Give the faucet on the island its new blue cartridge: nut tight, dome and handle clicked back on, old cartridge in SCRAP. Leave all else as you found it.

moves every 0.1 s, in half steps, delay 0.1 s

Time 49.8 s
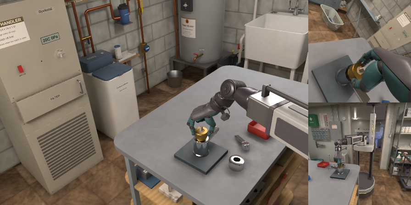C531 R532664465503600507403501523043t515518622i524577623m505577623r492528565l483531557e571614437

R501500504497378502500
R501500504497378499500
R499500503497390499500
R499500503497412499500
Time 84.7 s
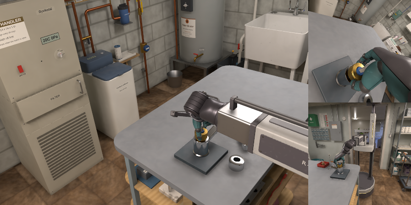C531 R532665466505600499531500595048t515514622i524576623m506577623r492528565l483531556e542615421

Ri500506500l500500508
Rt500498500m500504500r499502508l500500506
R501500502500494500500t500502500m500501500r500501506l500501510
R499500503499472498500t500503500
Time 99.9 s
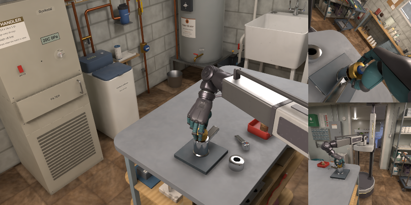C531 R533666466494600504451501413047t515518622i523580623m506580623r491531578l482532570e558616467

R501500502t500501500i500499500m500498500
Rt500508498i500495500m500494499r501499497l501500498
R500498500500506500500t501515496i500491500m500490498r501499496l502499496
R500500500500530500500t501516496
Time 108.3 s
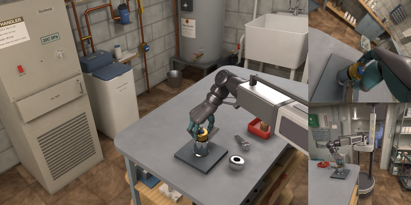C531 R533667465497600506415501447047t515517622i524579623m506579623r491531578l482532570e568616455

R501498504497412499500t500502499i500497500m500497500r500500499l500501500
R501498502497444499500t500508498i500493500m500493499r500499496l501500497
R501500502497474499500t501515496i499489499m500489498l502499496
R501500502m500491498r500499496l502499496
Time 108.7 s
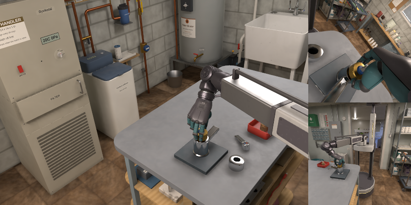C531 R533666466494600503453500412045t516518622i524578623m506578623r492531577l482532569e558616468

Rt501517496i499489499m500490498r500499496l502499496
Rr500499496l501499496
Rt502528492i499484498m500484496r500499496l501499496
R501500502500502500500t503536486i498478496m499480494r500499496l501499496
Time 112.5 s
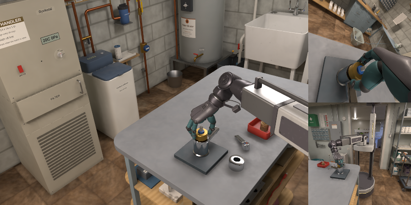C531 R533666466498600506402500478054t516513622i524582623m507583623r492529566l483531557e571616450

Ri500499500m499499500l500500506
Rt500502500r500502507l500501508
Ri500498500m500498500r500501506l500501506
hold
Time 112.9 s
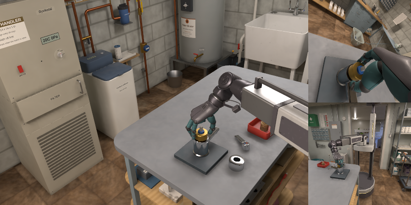C531 R533666466498600506402500478056t515512622i524583623m506583623r492530574l482531566e570616450

hold
R501500502500474500500t500502500i500497500m500497500r500500501l500501502
R502500503500446500500t500504500i500495500m500495500l500501502
R502500503500416500500i500495500m500495500
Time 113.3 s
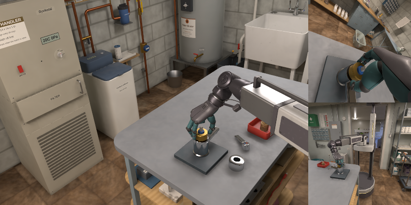C531 R533666465498600506406500466053t515513622i524581623m506581623r492531578l482532569e570616451

R502500503500400500500t500503500i500495500m500495500
R501500504498406501500t500502500i500501500m500500499
R501500504497432499500t500502500i500501500
R501500502499486498500t500498500m500501500
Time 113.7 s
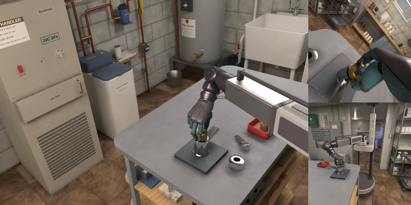C531 R533666466493600504444499417047t515517622i524579623m506579623r492531578l482532570e561616466

R501500502499538498500t500504499i500495500m500495500r500500499l501500500
R502500499499582498500t501511498i499491500m500491499r500499496l501499497
R500500500500608500500t501517496i499489499m500488497l501499496
R500500500500620500500r500499496l502499496
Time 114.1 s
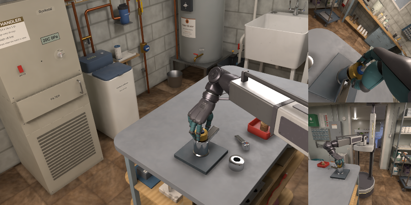C531 R533666466497600505414500449044t515518622i524577623m506577623r492530576l482532568e567616458

R501500502500622500500t502517496i499489498m500488497r500499496l502499496
R499498503502622499500m500489498r500499496l501500496
R499498503502622499500i498489499r500499496l501499496
R502498503503620501500i498490499r500499496l501499496
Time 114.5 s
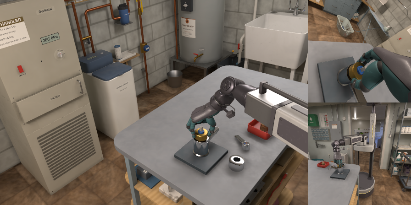C531 R532667465503600505403501522043t513519622i525576623m507577623r492529572l484531563e571616441

R502498503504614499500t504517496r500499496l501500496
R499498503504598499500
R501498504504578499500r500499496
R501498504502546499500t505517496r500500496l500500498
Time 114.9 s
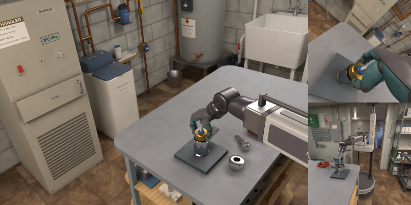C531 R532667466505600503444501583043t513519622i526577623m507577623r492528569l484531559e564616424

R502498503500520500500
Rt508517496i497490499r500500497
Rt509518496r500500497
R498498501t509521495i497488499m499489497
Rt510533489i497481497m499483495r499501498l500501501
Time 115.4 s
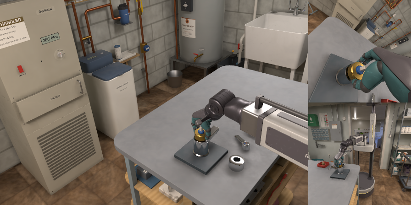C531 R533667466506600503456500590042t512518622i525576623m506575623r492528565l484530556e561616421

Rt511539484i497478495m499480493
R500498500499508498500t512542483i497476495m499478493
R500498500499512498500r500500498
R498498501500518500500i496476495
R498498501500522500500
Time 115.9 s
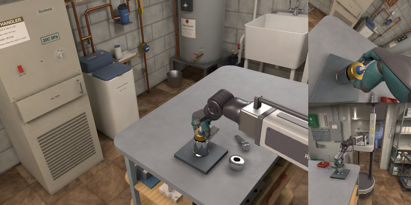C531 R533666466507600502460501592041t511519622i525575623m505574623r492529565l483531557e560616421

R498500501500524500500t514542482
R498500501500522500500
R500498500500516500500
Rt516542481i496476494
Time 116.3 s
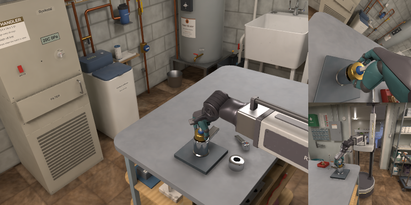C531 R533666466506600502473500596041t510519622i525575623m505574623r492529565l483531557e557616420

hold
hold
R498500501499494498500t511525493i497486498m500488496r500500499l501500500
R498500501500484500500t501502500i500499500m500499500r500500499l501500500
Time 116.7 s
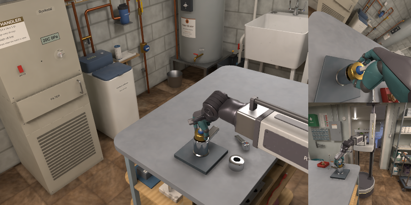C531 R533666466507600502474500597040t510519622i525575623m505574623r492529565l483531557e556616420

R498498501498480501500t499500500i500501500m500501500r499500500l500500501
R498498501498482501500t499500500r499500500l500500501
R498500501500490500500t499500500i500501500m500501500r499500500
Rt499500500m500501500r500500499
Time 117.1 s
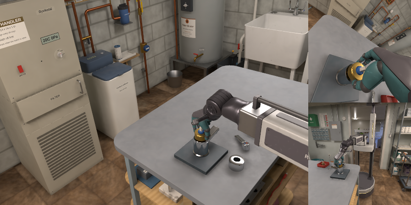C531 R533666466506600502461500592046t511516622i525577623m505576624r492528565l483531557e559616421

R501500502t499496499i500504500m500504500
R501500502t502493499i499507500m501508499r500501504l500499505
Rt504495500i499506500r500501506l500499507
R501498502t504498500i499503500m501504499l500500506
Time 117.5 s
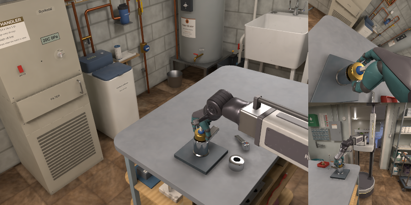C531 R533666466506600502461500592055t511512621i525582623m505582623r492529567l483531559e559616421

R501482502t503498501i499504500m501504500r500501503l500500506
R501462502500496500500t502495500i500507499m501506500r500501503l500502508
R504444499502474496500t501493500i500507499m501507500r500501503
R509436496506448494500r500501503
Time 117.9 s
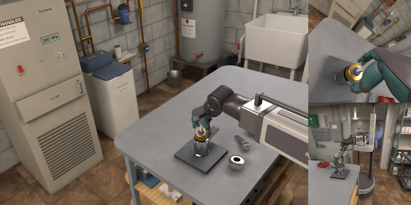C531 R533659466507600504455500589067t515507622i524590623m506589623r492530574l482531568e560610421

R518444491507430493500i500501500m500502500r499501503
R526460485508422494500l500501502
R533480481510418493500
R539494479513418494500
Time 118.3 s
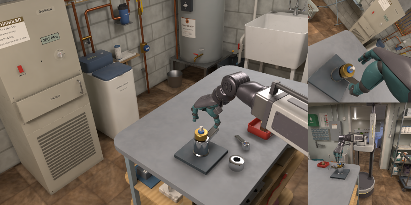C531 R537650463508599513420499559072t515504622i524591622m506591623r491532578l482532570e569604422

R542508477512418497500
R542516477512418497500
R541524478512418497500
R537528480512418499500
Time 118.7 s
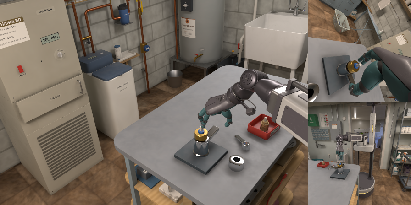C531 R545652458500597526400498504072t515504622i524591623m506591623r491532578l481532570e582605425

R537532483510418501500
R538534482510418501500
R543542481508420502500
R548552478505426504500
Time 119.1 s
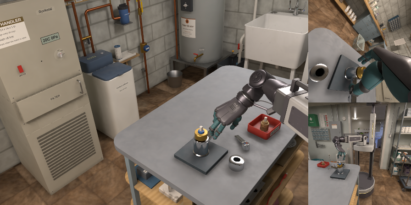C531 R552658454482594529415500448072t515504622i524591623m506591623r491532578l481532570e590610433

R553574472500452500500
R554588469496480498500
R541582475495496496500
R524560486
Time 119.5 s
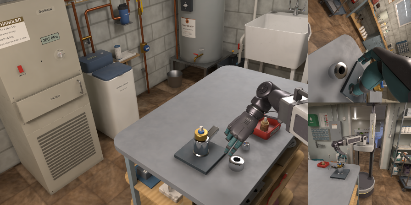C531 R563675448473593524433500426072t515504622i524591623m506591623r491532578l481532570e599625435

R509532496
R503512501
hold
hold
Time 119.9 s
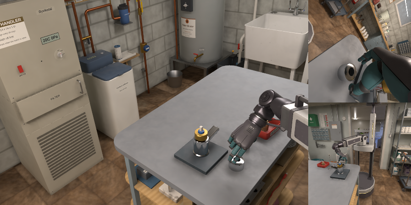C531 R564679447474594523433500426072t515504622i524591623m506591623r491532578l481532570e599628435

hold
R501514502
R501528502499502498500t500501500i500496500m500498500
R499538503t500505500i500492500m500495500
R498540501t500508500i500490500m500491500
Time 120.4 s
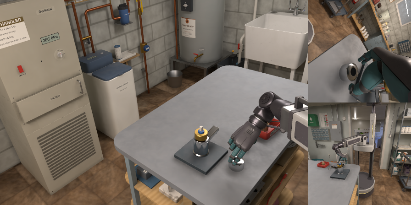C531 R565682447475594523432500426071t515504622i524590623m506591623r491532578l481532570e599630435

R498536501t500511500i500489500m500489500
R500528500t500509500i500489500m500489500
R500516500t500503500i500495500m500489500
R501508502t501500500i499497500m500499500
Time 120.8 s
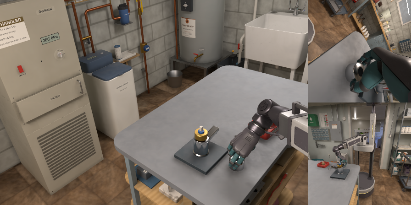C531 R564689447475594523432500426053t515512622i524580623m506581623r491532578l481532570e599636435

R499506503t502510499i499494500m500496499r500499497l501499498
Rt502520497i499490500m500493498r500499496l502499496
Rt502522496i499489499m500490497
Rt502524495i499485498m500486497r500499496l502500496
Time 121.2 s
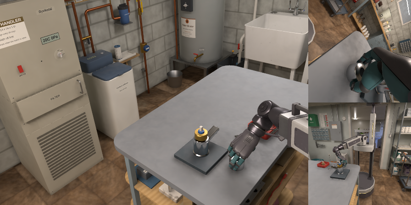C531 R565690447475594523432500427052t515512622i524578623m506579623r491531576l482532569e599637435

Ri499484498r500499496l502500496
Rr500499496
Ri498485498r500499496l501500496
Rr500499496l501500496
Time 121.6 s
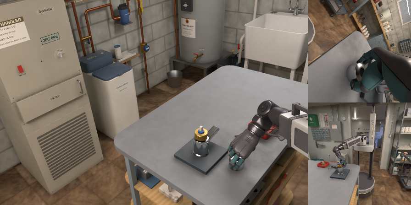C531 R564690447475594523432500427051t515512622i525577623m507579623r491530572l483531563e599637435

R499494503
R499478503r500499496l500500496
R496454505501500502500
R490426507502502503500r500500496
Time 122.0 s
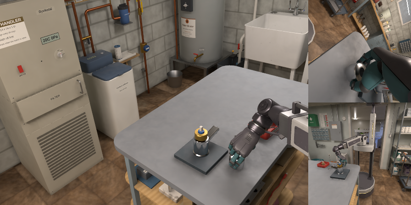C531 R564687447475594523432500426051t515512623i524577623m506578623r492529568l483531558e599635435

R480408513504506502500
R466400521504508502500r500500497l501500500
R451402528504508502500
R440406535502508503500
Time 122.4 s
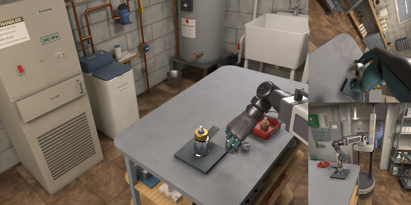C531 R559668450475593527429501429051t515512623i524577623m506578623r492529565l483531557e597621435

R430416542498510501500
R421426548497510499500
R417444548497508499500
R418464547496506501500
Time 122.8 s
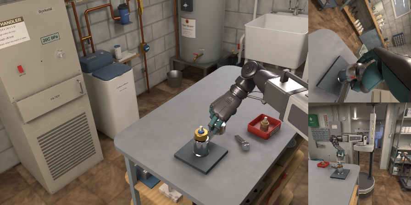C531 R545651459477593527425501434051t515512623i524577623m506578623r492528565l483531556e586606442

R435488539497504499500
R457512526
R482520512498502501500
R494512506
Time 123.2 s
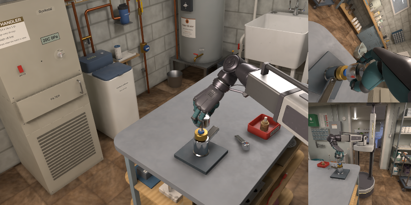C531 R533650465479594526423500436051t515512623i524577623m506578623r492528565l483531556e574603450

hold
R500500500
hold
hold
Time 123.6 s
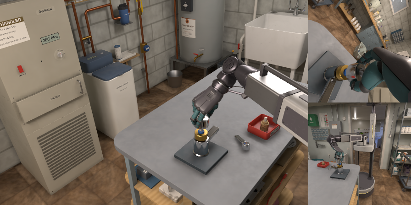C531 R533651465478594526423500436051t515512623i524577623m506578623r492528565l483531556e573605451

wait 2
R500508500501500497500
R499516496
R499526496501500497500
R502532499
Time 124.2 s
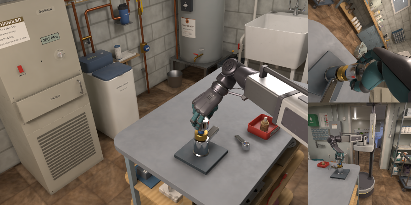C531 R533653465479594526423501436051t515512623i524577623m506578623r492528565l483531556e573606450

R501530502
R499524503
R499518503
R500514500
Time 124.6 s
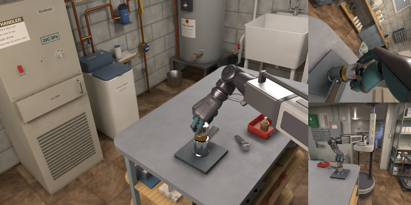C531 R533659465480594526423501436051t515512623i524577623m506578623r492528565l483531556e572610449

R500508500
hold
hold
hold
R501512502t503535489i498480497m499482495r500501498
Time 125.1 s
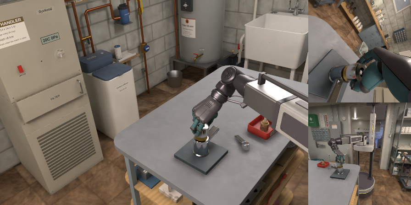C531 R533660464480594526423501436051t515512623i524577623m506578623r492528565l483531556e572612449

R501522502t504542485i497476495m499478493
R501528502t504543484i497474495m499477493
R501528502m499476493r500500498
R501526502
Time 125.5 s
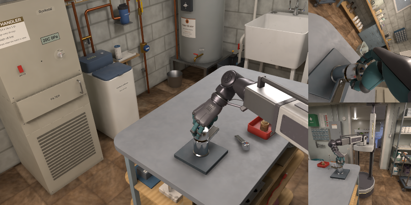C531 R533664465480594526423501436050t515513623i524578623m506579623r492529564l483531556e572615449

R499522503
R499524503
R499528503
R498526504
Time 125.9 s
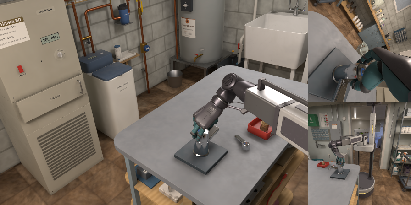C531 R533666464479594526423501436050t513514622i523578623m504579623r492529564l483531556e573618449

hold
R498518504
R498512504
R498506504
R498500504
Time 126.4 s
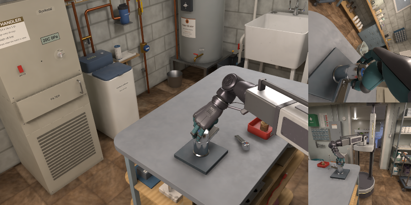C531 R533666464479594526423501437049t514514623i523578623m504579623r492529564l483531556e573618449

hold
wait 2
R499498503t503536488i498477496m501479494
R499496503t502531491i498479497m501481495
Rt501528492i498481497m501483495
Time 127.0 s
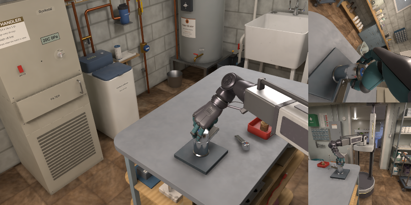C531 R533666464480594526423501436050t515514623i524578623m505579623r492529564l483531556e573617449

R498496501t500526493i498482497m500484496
Rt500524494i498483497m500485496
Rt500523495i498484498
R501498502t500517497i498489499m500490498r500500499
Rt500506499i499496500m500497499
R501500502t500501500i500501500m500501500r500500499l500500499
Rt500499500r500500499l500500499
Ri500501500m500501500r499500500l500500501
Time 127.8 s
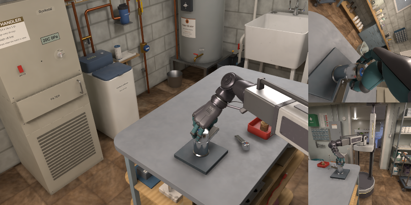C531 R533666465480594526423501436054t516511623i525579623m507580623r492529564l483531555e572617449

Rm500501500r500500501l500500501
Rt500498500i500503500m500503500r500500501
Rt500495500i499507500m500506500r500500503l500500502
Rt499496499i499507500m500506500r500501507l500500508
Rt499499499i499504500m500503500r499501505l500501510
R501498502i499501500m500501500l500500506
